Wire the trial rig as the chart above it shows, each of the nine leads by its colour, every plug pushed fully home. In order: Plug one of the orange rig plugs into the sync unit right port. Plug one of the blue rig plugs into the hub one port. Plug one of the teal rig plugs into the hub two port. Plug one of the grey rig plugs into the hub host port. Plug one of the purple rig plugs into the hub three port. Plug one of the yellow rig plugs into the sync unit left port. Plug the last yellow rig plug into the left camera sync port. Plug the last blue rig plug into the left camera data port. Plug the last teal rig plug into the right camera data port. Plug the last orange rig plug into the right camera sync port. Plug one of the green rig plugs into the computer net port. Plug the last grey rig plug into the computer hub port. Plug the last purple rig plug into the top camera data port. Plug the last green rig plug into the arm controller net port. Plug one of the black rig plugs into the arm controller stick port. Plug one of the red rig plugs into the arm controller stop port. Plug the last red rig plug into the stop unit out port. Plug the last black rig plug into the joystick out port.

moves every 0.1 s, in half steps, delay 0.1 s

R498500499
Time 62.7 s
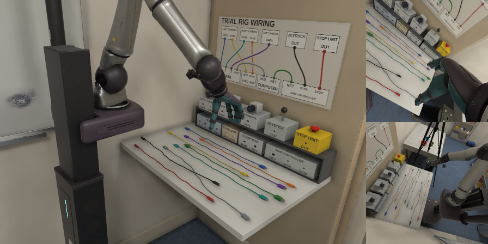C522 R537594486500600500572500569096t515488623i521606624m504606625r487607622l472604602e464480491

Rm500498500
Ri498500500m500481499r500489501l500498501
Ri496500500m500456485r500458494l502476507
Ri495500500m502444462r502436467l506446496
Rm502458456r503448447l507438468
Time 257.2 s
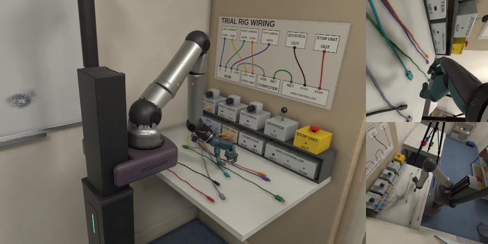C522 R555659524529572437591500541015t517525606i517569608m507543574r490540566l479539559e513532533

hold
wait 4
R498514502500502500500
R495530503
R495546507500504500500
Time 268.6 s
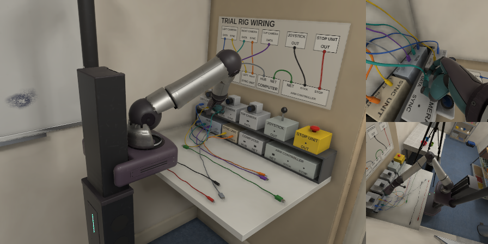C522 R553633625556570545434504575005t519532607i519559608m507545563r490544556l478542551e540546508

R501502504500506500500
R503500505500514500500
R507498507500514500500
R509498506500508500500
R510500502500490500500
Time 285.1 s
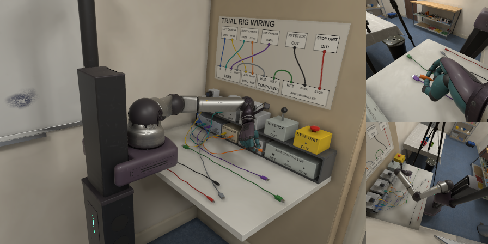C522 R587647536543586472446500416000t517536606i518557608m506545562r490543555l478541551e490605567

R501498496e507450507
Re504418509
Re511400506
hold
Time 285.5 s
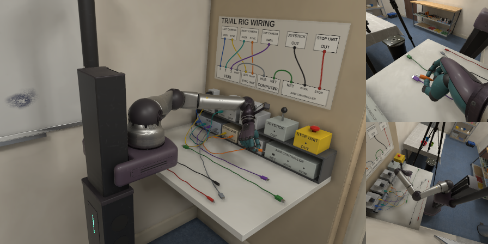C522 R587647535543586472446500416000t517536606i518557608m506545562r490543555l478541551e490599568

hold
hold
hold
hold
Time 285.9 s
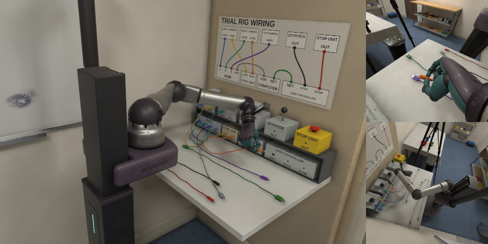C522 R587647535543586472446500416000t517536606i518557608m506545562r490543555l478541551e491590569

hold
Re534390482
Re583290441
Rt502511493i503489493e581302439
Rt502514491i503486491
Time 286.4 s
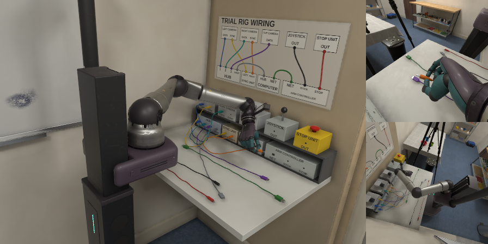C522 R587647534542586471445499417000t517536606i518557608m506545562r490543555l478541551e495579567

Rt502517490i502484489
Rt503517489
Rt503513493i501488493l500501500
Rt502510494i501490494
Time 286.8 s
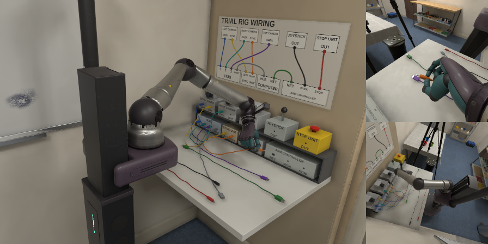C522 R587647535543586472446500416000t517537606i519557608m506545562r490543555l478541551e502563561

Ri502490494l501500500
R488486508500494500500
R468462528500482500500
R450444547500468500500
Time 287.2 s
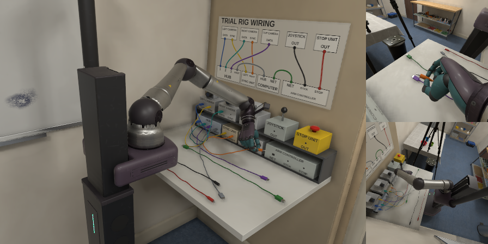C522 R587647536543586472447500415000t517536606i518557608m506545562r490543555l478542550e501562561

R440446556500458500500
R436462557500454500500
R438476555500452500500
R438484555500450500500
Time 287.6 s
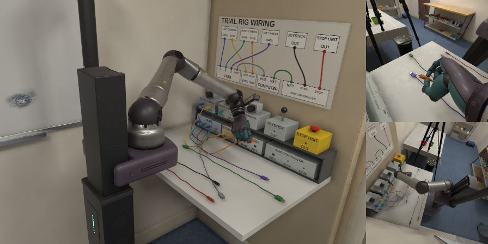C522 R579639544548586482464500407000t517536606i518557608m506545562r490543555l478542550e487554562

R439488553500450500500
R439490553500450500500
R441490554500450500500
R441490554500450500500
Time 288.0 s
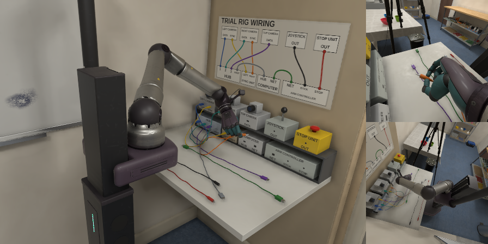C522 R570637554551586495491500400000t517536606i518557608m506545562r490543555l478542550e472547561

R441488554500450500500
R441488554500450500500
R441488554500448500500e437466469
R443490554500448500500
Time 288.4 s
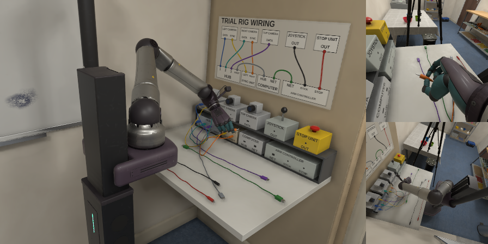C522 R560635564551586509519500402000t517536606i518557608m506545562r490543555l478542550e460542558

R442490556502450500500
R445492565502450500500
R448492579502452500500
R460494598500456500500
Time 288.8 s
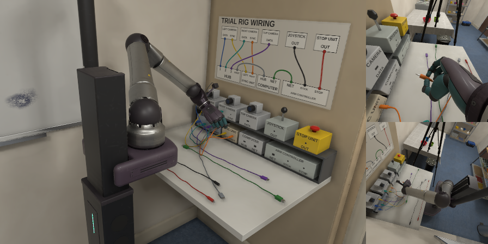C522 R551634574546586523545500411000t517536606i518557608m506545562r490543555l478542550e451538553

R484500615500468500500
R511504622
R536506615
R550504597502496500500
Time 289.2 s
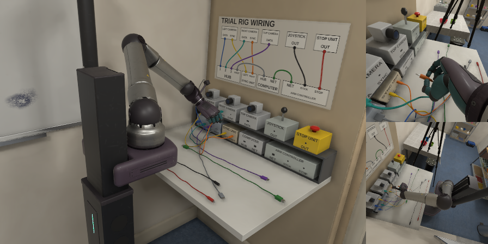C522 R547634591540586532562500421000t517536606i518557608m506545562r490543555l478542550e449539554

R555502574t502513492i502488492
R548500554t503516491i503486491
R540498536
R530498524t503511493i497489493
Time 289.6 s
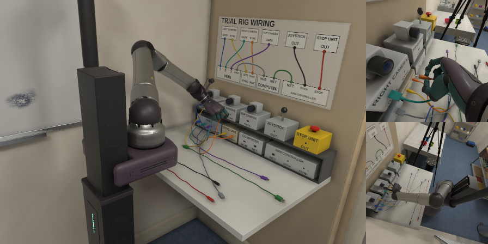C522 R555635605540586532563500422000t517536606i524557608m506545562r490543555l478542550e457546560

Rt503510494i500490494
hold
R502498500
hold
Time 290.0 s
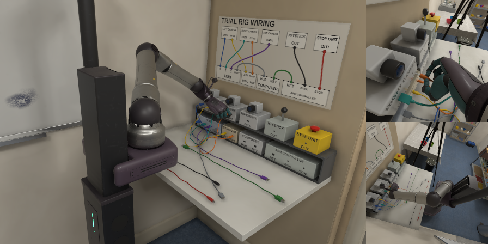C522 R559635608540586533563501422000t518536606i519557608m506545562r490543555l478542550e461548561

hold
hold
hold
hold
hold
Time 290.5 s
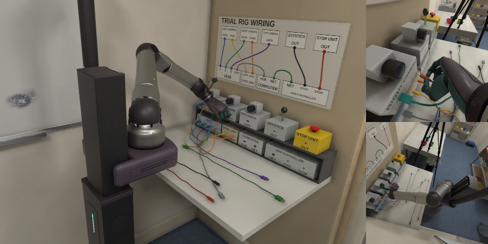C522 R559635609540586533563501422000t518536606i518557608m506545562r490543555l478542550e461548561

R502500498492500509500
R504500499482500519500
R506500501476500528500
R506498501473500531500
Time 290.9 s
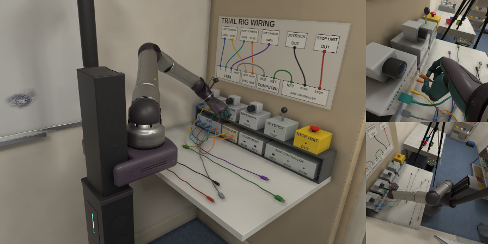C522 R559635609535589528563500422000t518536606i518557608m506545562r490543555l478542550e463548561

R506498501475502534500
R506498501475502532500
R506500501481500523500
R506500501489500514500
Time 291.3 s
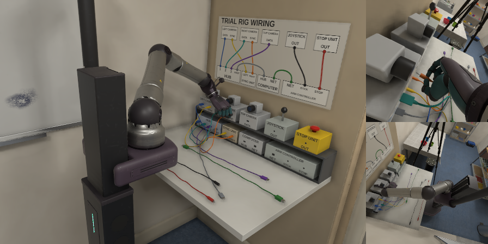C522 R559635609519597515562500422000t518536606i518557608m506545562r490543555l478542550e474549562

R506498503
R507498504
R507496504
R507494504
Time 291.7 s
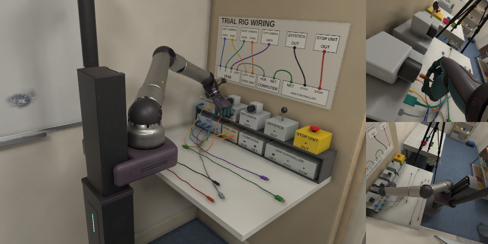C522 R560636610515598512562500422000t518536606i518557608m506545562r490543555l478542550e479551562

R506492501t501512493i502489493
Rt502515491i503487491
Rt502517490i503485490
Rt503519488i504482488
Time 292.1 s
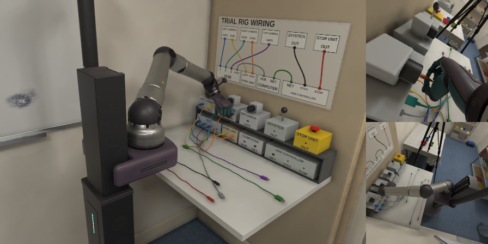C522 R561635610515598511562500422000t517536606i518557608m506545562r490543555l478542550e480551562

Rt503521486i504481486
Rt504522484i505479484
hold
hold
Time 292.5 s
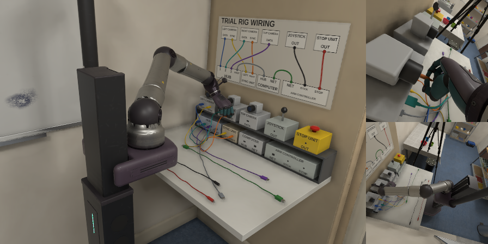C522 R561635610515598511562500422000t517537606i518557608m506545562r490543555l478542550e480551562

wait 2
R500500498
R498502498
R497502495
R495500495
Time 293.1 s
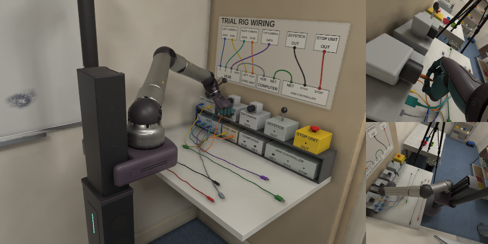C522 R561635610515598512562500422000t517537606i518557608m506545562r490543555l478542550e479551562

hold
R497498493
Rt503518488i504481487
Rt503514491i503485490m500501499r500501499l500501499
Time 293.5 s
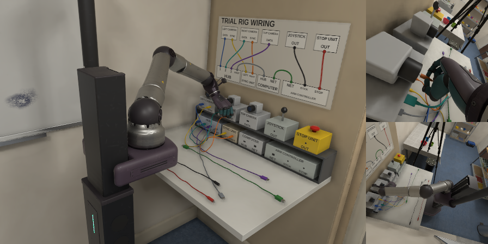C522 R560636609515598512562500422000t517537606i518557608m506545562r490543555l478542550e479551562

Rt502510494i502489493
hold
Rm500499500r500500501l500500501
R497498495
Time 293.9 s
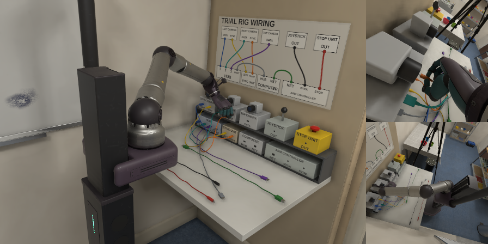C522 R560636609515598512562500422000t517537606i518557608m506546561r490544554l478543550e479551562

R491498492
R490498490
R490498490
R494498491
